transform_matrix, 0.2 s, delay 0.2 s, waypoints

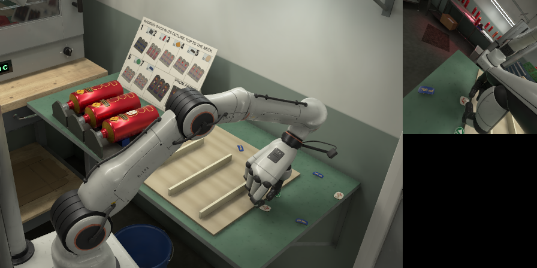R 603 -71 17, -2 11 -99, -99 -11 1, 3, tips 24 49 154, 25 85 157, 9 61 102, -14 57 92, -30 56 83. Base. Camera -243 -779 949, 53 65 -55, 80 -60 7
matrix: 0.113 -0.993 -0.021 0.603 -0.988 -0.114 0.107 -0.071 -0.109 0.008 -0.994 0.017; gripper: 0.003; thumb: 0.024 0.049 0.154; index: 0.025 0.085 0.157; middle: 0.009 0.061 0.102; ring: -0.014 0.057 0.092; little: -0.030 0.056 0.083
base: 0.000 0.000 0.000

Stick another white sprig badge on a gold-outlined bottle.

matrix: 0.103 -0.994 -0.029 0.602 -0.989 -0.106 0.103 -0.071 -0.106 0.018 -0.994 0.020; gripper: 0.007; thumb: 0.024 0.044 0.155; index: 0.025 0.089 0.157; middle: 0.009 0.062 0.106; ring: -0.014 0.057 0.094; little: -0.030 0.056 0.085
